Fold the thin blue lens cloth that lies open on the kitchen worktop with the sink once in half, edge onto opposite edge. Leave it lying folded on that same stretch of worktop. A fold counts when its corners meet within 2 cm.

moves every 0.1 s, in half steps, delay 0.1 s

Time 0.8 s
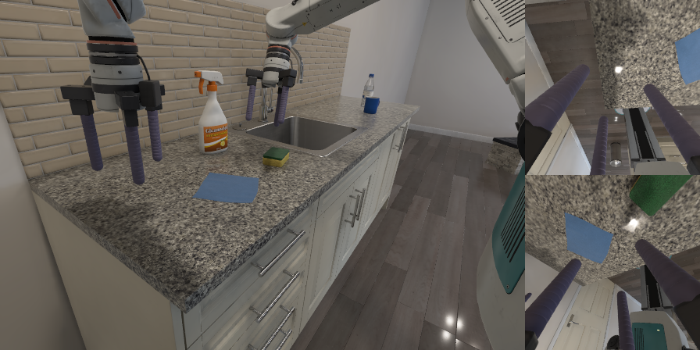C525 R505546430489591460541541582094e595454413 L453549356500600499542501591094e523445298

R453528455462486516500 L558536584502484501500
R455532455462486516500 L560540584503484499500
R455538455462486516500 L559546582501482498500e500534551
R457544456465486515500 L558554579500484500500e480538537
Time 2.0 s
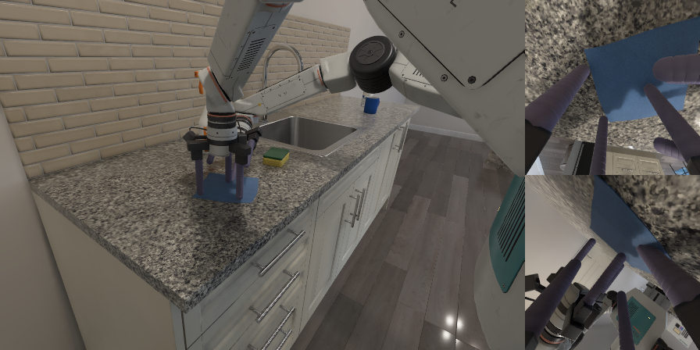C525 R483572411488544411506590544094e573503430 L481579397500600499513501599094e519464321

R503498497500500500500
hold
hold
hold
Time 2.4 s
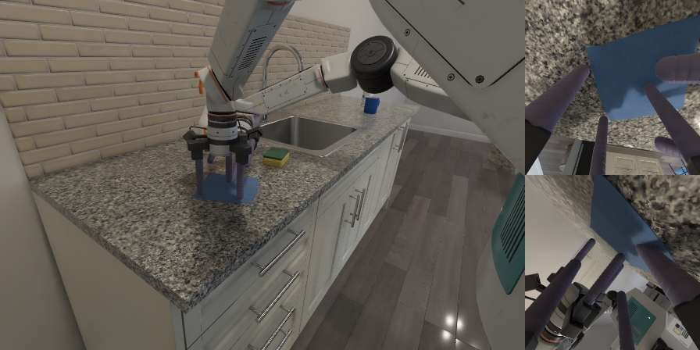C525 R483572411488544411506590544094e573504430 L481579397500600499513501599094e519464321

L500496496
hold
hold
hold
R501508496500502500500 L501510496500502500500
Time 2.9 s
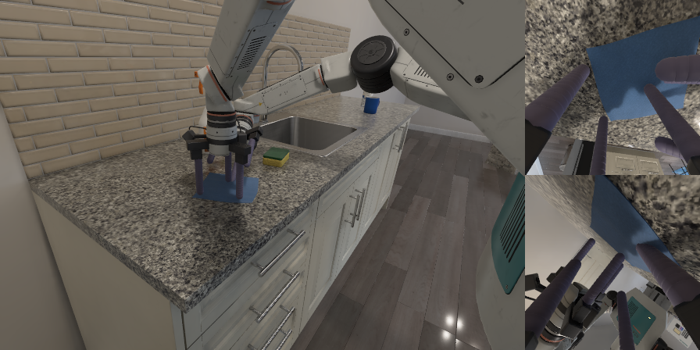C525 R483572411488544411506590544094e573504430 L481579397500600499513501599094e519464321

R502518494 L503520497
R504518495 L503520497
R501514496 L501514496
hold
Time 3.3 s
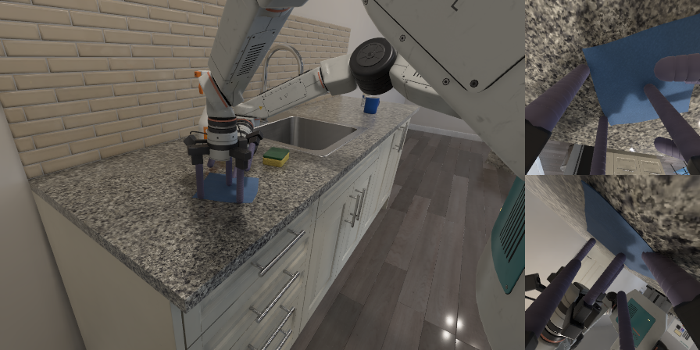C525 R483575410488544411506590543094e573505430 L481582397500600499514501599094e519465322

hold
hold
L501508498
R500506494 L502508501
R501506492 L502508501
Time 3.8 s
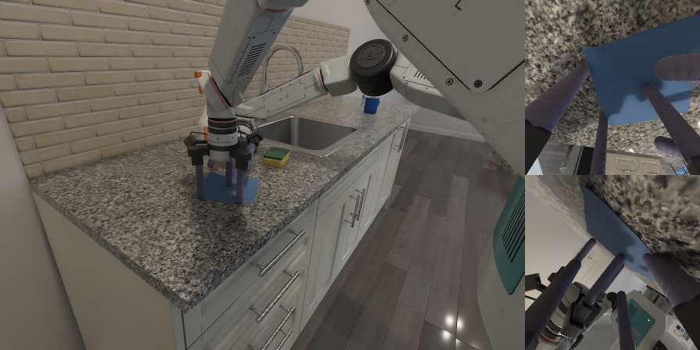C525 R483575410487544411506590543093e573506430 L481582397500600500514500599094e518466322

R500506487 L503508503
R501506485 L504508506
R501506485 L504508508e488518508
R500506487 L504508508e481520506
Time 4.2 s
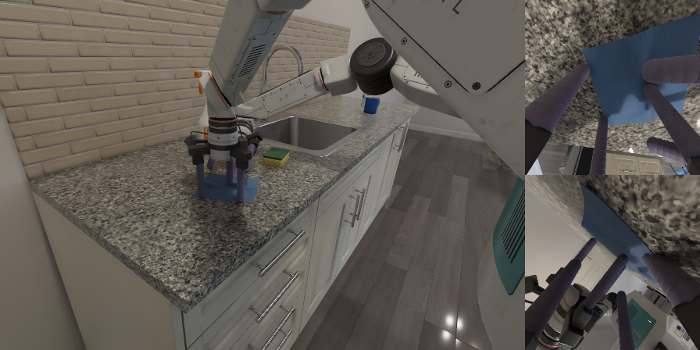C525 R483575409487544411506590543093e573505430 L481582398500600500514500599094e519466323

R499506485 L502508507e483520506
R501506485 L502508505e490518509
R502506490 L503508503e497516509
Le497516509
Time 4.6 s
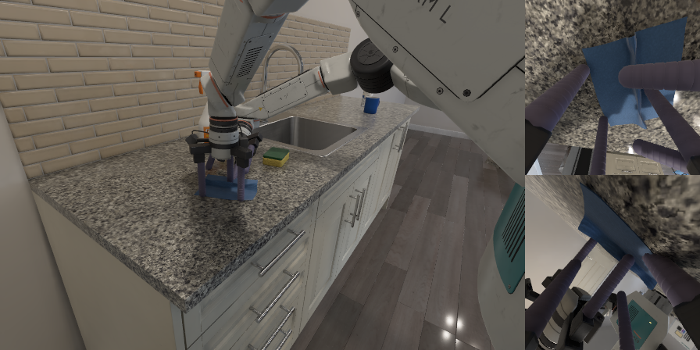C525 R483575407487544411506590543093e573504430 L482582400500600500514500599094e516468323

R501506492
hold
hold
R503492493 L504494500
R501478492 L504478501
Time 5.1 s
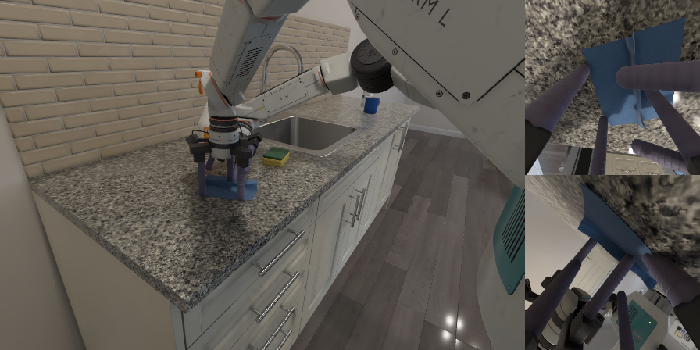C525 R482575407487544411506590544093e573504430 L482582400500600500514500599094e516468323

R501462492506500500500 L502462501506500500500
R502450488515500499500 L504452500515500499500
R501444485525500496500 L504450500525500496500
R499448485529500496500e495424462 L502454501532500495500
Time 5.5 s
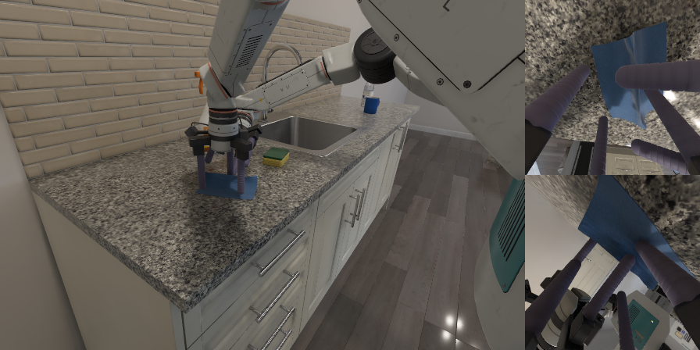C525 R483569407488549414507587549094e575495429 L482576401500600504514496599094e517463319

R499460487529500496500e493430457 L501464503532500495500
R500470489529500496500e495444462 L502474505530500494500
R500484494518500498500 L502486507520500497500
hold
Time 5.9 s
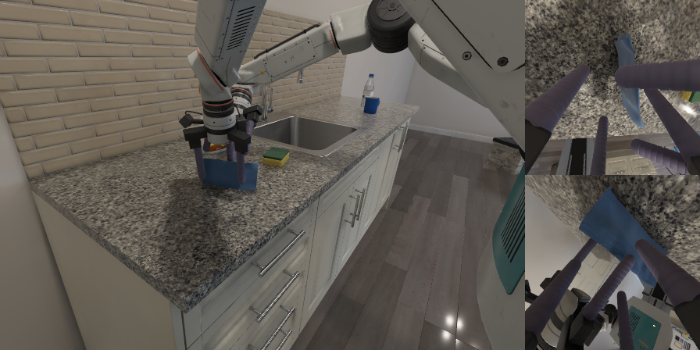C525 R482559405489569428510572568094e576477420 L482568401504596528514471595094e511456304

hold
hold
R502498490 L503498499
R500504478 L500502487
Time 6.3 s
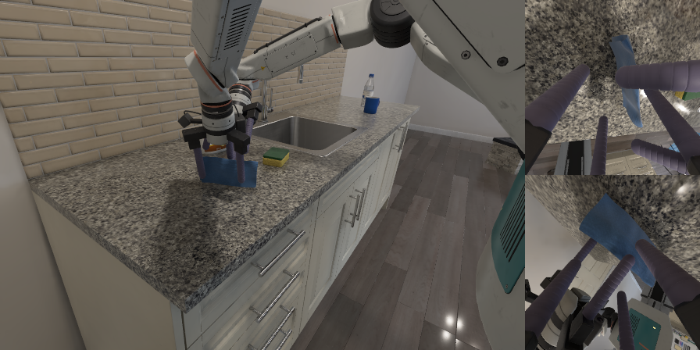C525 R482559406489569429510572569094e576477420 L482568402504596529514470594094e511456304

R497512469 L498510476
R495520457 L498518465
R495526451 L496524458
R494528447494500500500 L494524453496500500500
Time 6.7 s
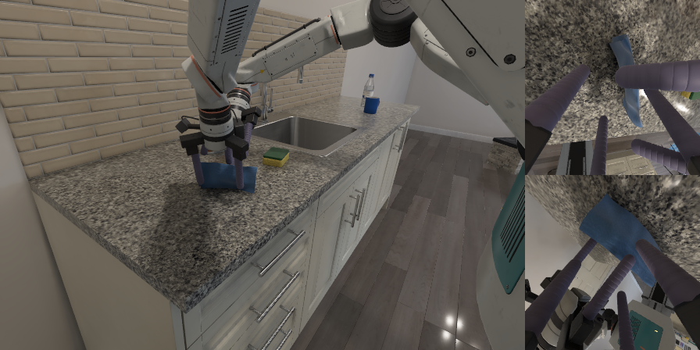C525 R482562401489569429510572569094e575477418 L481571397504595529514470594094e510455301

R494528447487500501500 L495524451489500502500
R497528452478500502500 L496524454480500503500
R497526456471500504500 L495520456473500505500
R496522464470500506500 L497516463470500506500e518512543
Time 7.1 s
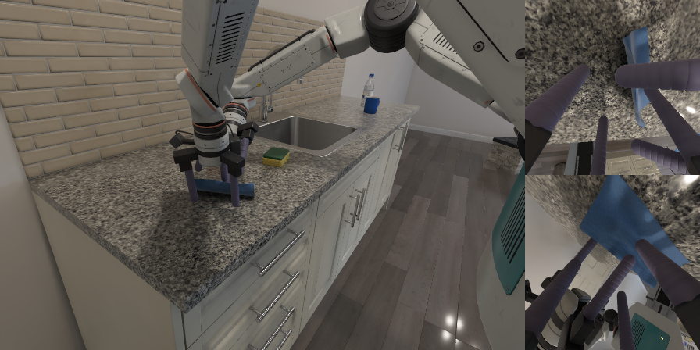C525 R480569390489563423509578562094e572481419 L480577386503598521514479597094e510455301

R499518470473500505500 L497512467473500505500
R500512472480500503500 L498504461482500504500
R499506474489500502500 L495494451489500502500
R500504477495500502500 L495480451
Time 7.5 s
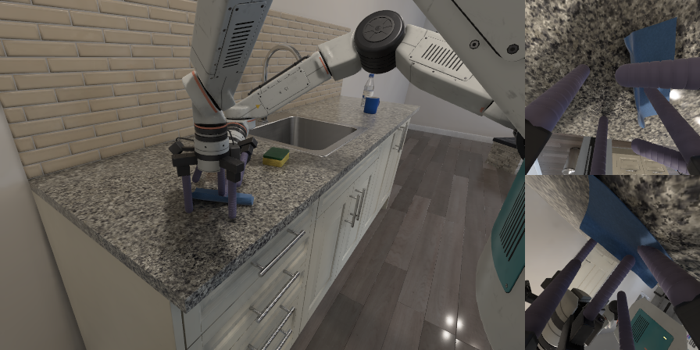C525 R479573385488547413507588546094e571492424 L479580378500600502515498599094e515455307

R498506482497500501500 L496474460
R500504489498500499500 L498482478
hold
hold
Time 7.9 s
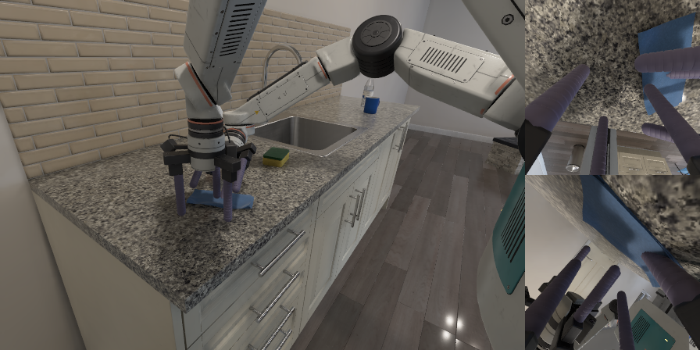C525 R479574381487544411506590544094e570494424 L477576370500600500514500599094e516451302

hold
hold
L503496497
R503496497 L503496497
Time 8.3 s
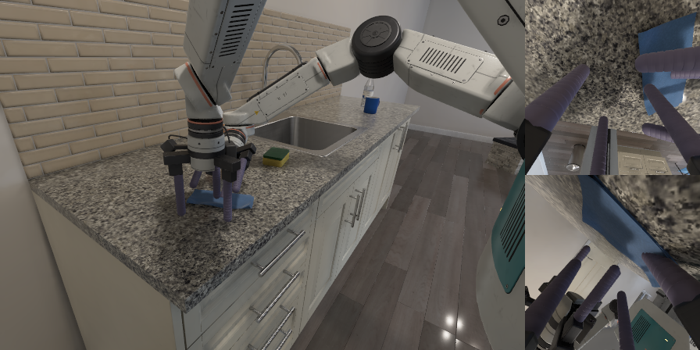C525 R479574381487544411506590544094e570494424 L477576370500600500514500599094e516451302

L503496497
hold
hold
hold
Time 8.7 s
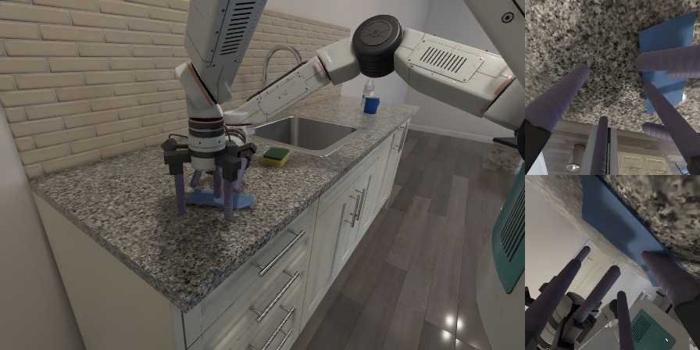C525 R479574381487544411506590544094e570494424 L478576370500600500514500599094e516451302

R503486499502500501500 L500478494
R504468501504500500500 L500456487
R506442513509500499500 L502436484
R507422526511500498500 L502426484
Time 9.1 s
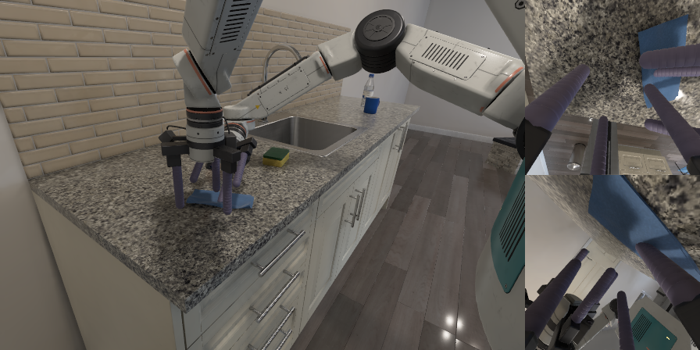C525 R479568382488547413507588547094e573488424 L478568368500600500515500599094e518447297

R507414539513500499500e516452487 L500430487
R507422545513500499500 L499442491
R505438538509500499500 L498462493
R507460528505498498500 L500478496
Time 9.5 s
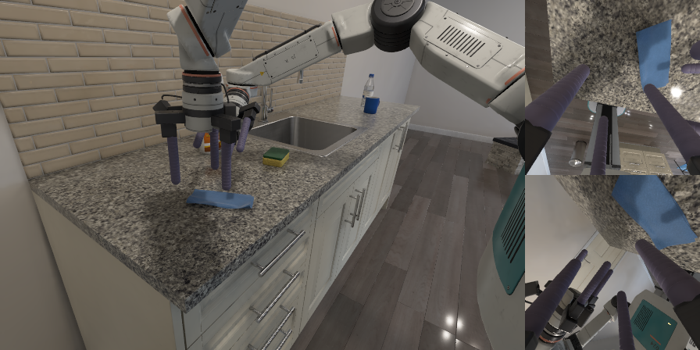C525 R481552391487555417508584554094e577479422 L477556366499600500515500599094e521443292

R504480512503498499500 L501490498
R502492501
hold
hold
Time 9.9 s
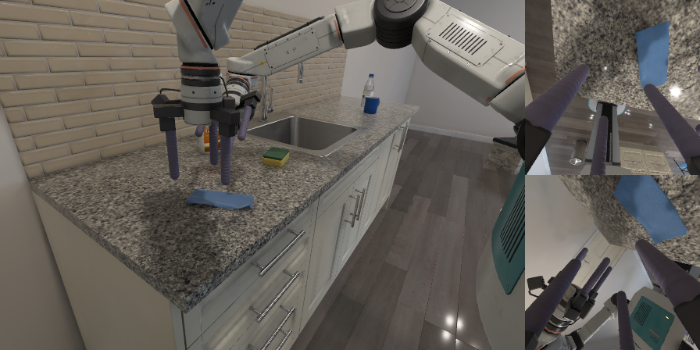C525 R481548394488556418508583555094e578477422 L477554366500600500514500599094e522442291

hold
hold
hold
hold
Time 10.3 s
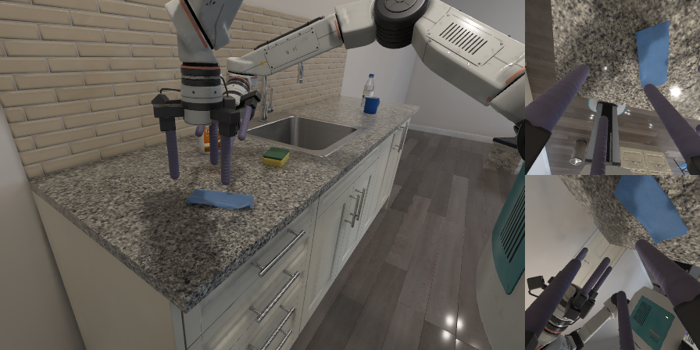C525 R481548394488556418508583555094e578477422 L477554366500600500514500599094e522442291

hold
hold
hold
hold
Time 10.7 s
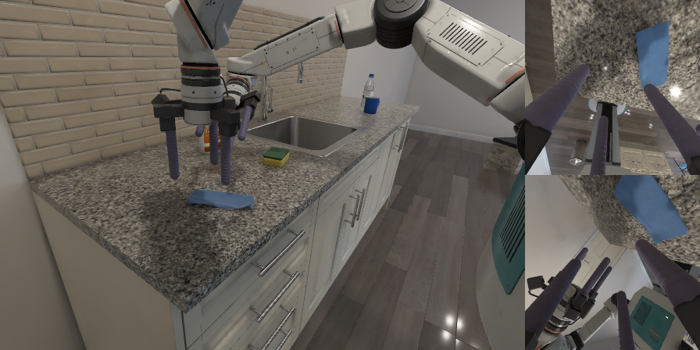C525 R481548394488556418508583555094e578477422 L477554366500600500514500599094e522442291

done
